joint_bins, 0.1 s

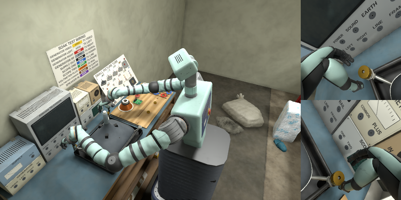R joints 73 13 -44 59 56 -79 56, 653 22 874, 0 0 -100, 95 30 0, 51, tips 9 7 104, 20 71 106, 6 70 105. L joints 54 55 -33 72 67 -75 55, 654 385 873, 0 0 -100, -98 -21 0, 50, tips 10 -8 104, 20 -71 105, 5 -70 106. Torso joints 224. Base. Camera -98 873 1868, 32 -71 -63, -91 -41 0

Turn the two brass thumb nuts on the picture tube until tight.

129 125 127 126 127 128 130 157 128 128 128 128 128 128 128 128 128 128 127 127 129 127 127 130 152 130 130 128 128 128 128 128 128 128 128 128 128 128
